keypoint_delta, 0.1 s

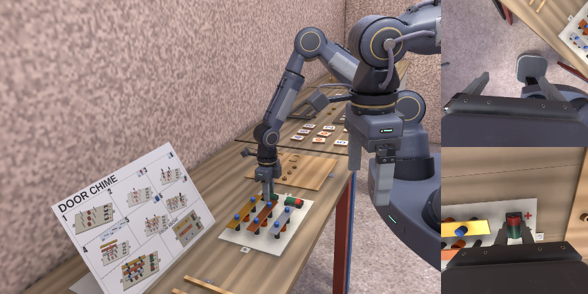R 113 632 1071, 0 100 0, 51 0 86, 25. L 219 293 522, 0 100 0, 1 0 100, 110. Base. Camera 651, -3 38 93, 100 9 0

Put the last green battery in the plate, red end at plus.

R501501501494500490505500509 L499500500501500501501499501 B500500500
